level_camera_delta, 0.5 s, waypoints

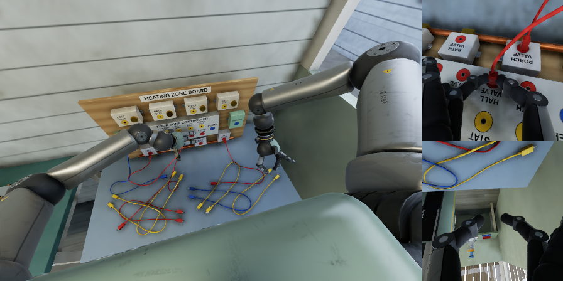R 269 586 274, 27 81 -52, 93 -8 36, 25, tips 0 -22 145, 23 102 129, 0 20 146, -23 100 131. L -163 608 451, 8 79 60, -97 19 -12, 7, tips 0 13 143, 23 -87 141, 0 -11 146, -23 -77 146. Base. Camera 773, 0 80 59, 100 0 0

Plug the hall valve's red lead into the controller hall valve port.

R500500500500500500501t500500500i500500500m500500500r500504496 L499499499500500500508t500505500i500499500m500495501r500498498 B500500500
